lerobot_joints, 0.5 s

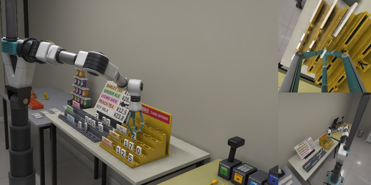R joints 66 90 -93 107 80 -63 33, 391 -590 131, 3 -1 -100, 97 -23 3, 3, tips 0 -13 199, 4 3 199, -5 3 197. Torso joints 527. Base. Camera -898 -1525 774, 79 56 -24, 59 -80 6
{"j1.pos": 65.5, "j2.pos": 90.3, "j3.pos": -92.5, "j4.pos": 106.7, "j5.pos": 80.2, "j6.pos": -62.6, "j7.pos": 32.6, "grip.pos": 2, "thumb_x.pos": 0.0, "thumb_y.pos": -13.0, "thumb_z.pos": 199.2, "index_x.pos": 4.2, "index_y.pos": 2.8, "index_z.pos": 199.0, "middle_x.pos": -5.1, "middle_y.pos": 3.2, "middle_z.pos": 197.4, "t1.pos": 526.8, "forward.pos": 0.0, "left.pos": 0.0, "turn_left.pos": 0.0}

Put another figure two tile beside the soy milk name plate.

{"j1.pos": 65.2, "j2.pos": 90.0, "j3.pos": -92.7, "j4.pos": 106.4, "j5.pos": 79.9, "j6.pos": -62.0, "j7.pos": 32.7, "grip.pos": 0, "thumb_x.pos": 0.0, "thumb_y.pos": -4.6, "thumb_z.pos": 196.4, "index_x.pos": -3.0, "index_y.pos": -4.9, "index_z.pos": 195.5, "middle_x.pos": 1.2, "middle_y.pos": -1.6, "middle_z.pos": 194.4, "t1.pos": 526.7, "forward.pos": 0.0, "left.pos": -0.2, "turn_left.pos": 0.0}
